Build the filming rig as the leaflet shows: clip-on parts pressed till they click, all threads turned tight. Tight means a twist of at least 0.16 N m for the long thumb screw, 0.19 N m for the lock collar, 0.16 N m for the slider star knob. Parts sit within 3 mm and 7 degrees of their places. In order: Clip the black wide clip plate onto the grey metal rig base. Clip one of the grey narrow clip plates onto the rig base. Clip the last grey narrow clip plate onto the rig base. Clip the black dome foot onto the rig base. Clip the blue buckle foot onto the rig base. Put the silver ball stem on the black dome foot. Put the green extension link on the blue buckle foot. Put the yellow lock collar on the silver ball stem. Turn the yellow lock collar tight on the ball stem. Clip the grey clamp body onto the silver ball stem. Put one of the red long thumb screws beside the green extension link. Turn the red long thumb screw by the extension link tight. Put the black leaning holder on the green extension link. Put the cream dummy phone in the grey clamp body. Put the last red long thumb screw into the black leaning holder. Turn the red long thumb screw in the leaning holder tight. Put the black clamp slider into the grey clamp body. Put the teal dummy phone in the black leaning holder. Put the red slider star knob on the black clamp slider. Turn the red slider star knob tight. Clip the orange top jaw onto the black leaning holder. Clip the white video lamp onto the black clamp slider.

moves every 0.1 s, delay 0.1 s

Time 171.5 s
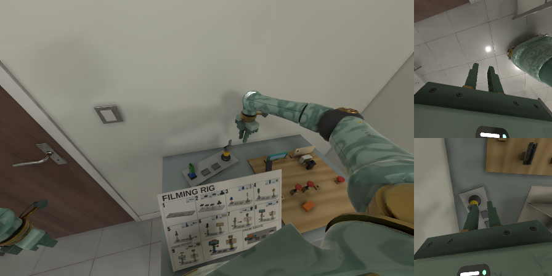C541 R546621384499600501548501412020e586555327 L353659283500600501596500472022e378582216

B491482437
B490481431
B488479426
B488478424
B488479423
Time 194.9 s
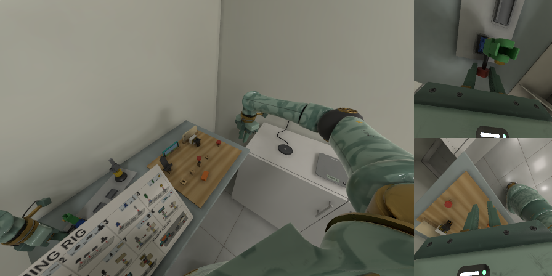C541 R546621384499600501548501412020e588555325 L365657288518598513595487473026e374575217

L497500500506501522500
L498500500506501523500
L498500500507501523500
L498500500506501521500
L499499500504501514500
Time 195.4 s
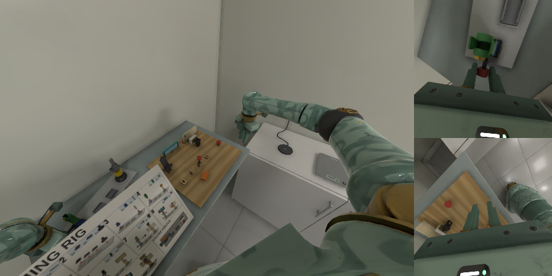C541 R546621384499600501548501412020e588555325 L364657288476594525592530475026e373574210

hold
hold
hold
L500499500500500502514
hold
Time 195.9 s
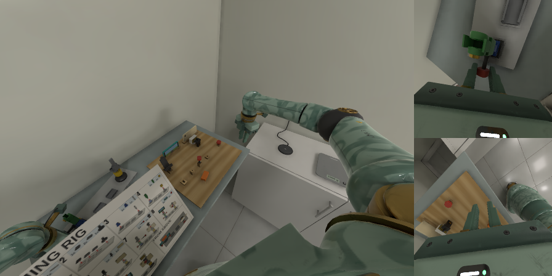C541 R546621384499600501548501412020e588555325 L364657288470591527590537475029e373575209

hold
L500500499
hold
hold
hold
L504490497
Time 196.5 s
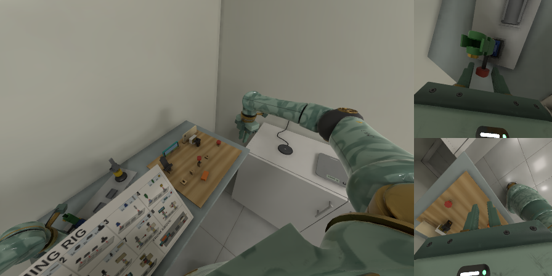C541 R546621384499600501548501412020e588555325 L364657288468591527589538475040e373576209

L507480494
L506474494
L504471496
L503463498
L501455499
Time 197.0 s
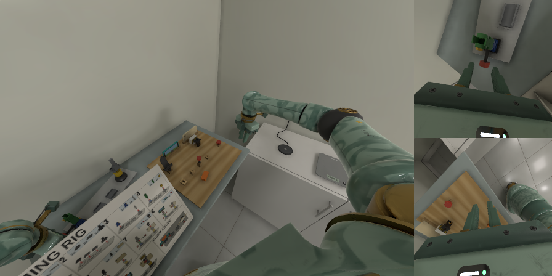C541 R546621384499600501548501412020e588555325 L366645286468591527589538475040e371570205

L500452499
L500455499
L500463500
L500474500
L500487500
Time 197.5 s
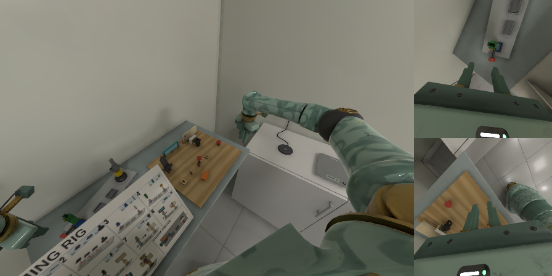C541 R546621384499600501548501412020e588555325 L367621286468591527589538475040e368560201

hold
hold
hold
B501499500
B503497498
B506495496
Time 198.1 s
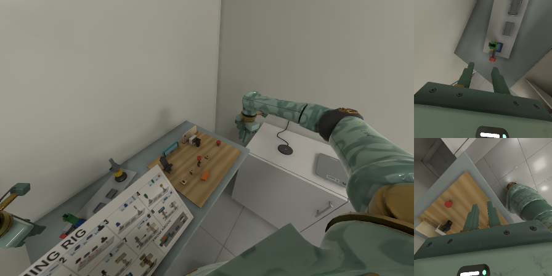C541 R546621384499600501548501412020e588555325 L367620286469591527589538475040e367559201

B509492494
B512489492
B515486490
B518484489
B521481487
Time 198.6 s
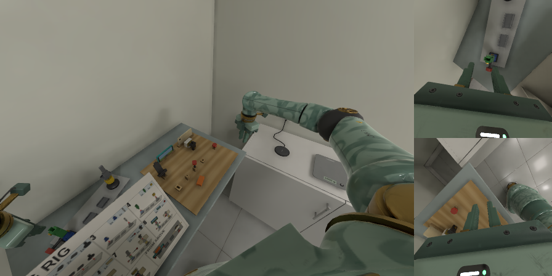C541 R546621384499600501548501412020e588555324 L367620286469591527589538475040e367559199

B523479485
B524478484
L501499500 B526477484
B527475483
B528474482
